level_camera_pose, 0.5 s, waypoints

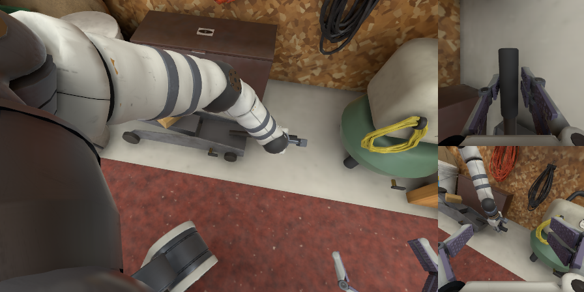R 280 413 19, -12 7 99, 93 -34 14, 120. L 237 666 397, 37 78 50, -10 57 -81, 35. Camera 768, 0 88 48, 100 0 0
R570603255488507599593466514120 L559667349537578550490557419035

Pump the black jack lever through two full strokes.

L558664348537578550490557419066
